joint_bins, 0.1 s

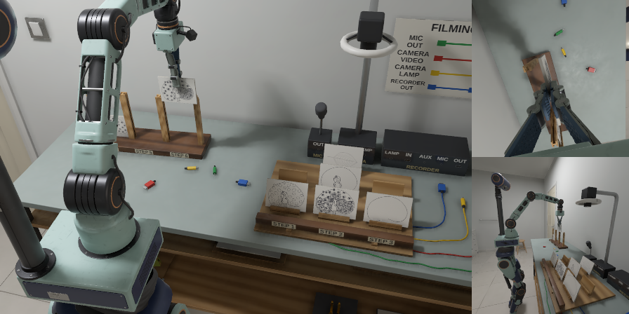R joints -2 32 -6 70 3 79 89, 599 -21 308, 0 -1 -100, -100 5 0, 4. Torso joints 422. Base. Camera -681 -492 1021, 77 18 -61, 18 -98 -5

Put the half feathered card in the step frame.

122 134 129 116 128 134 136 0 128 128 128 128
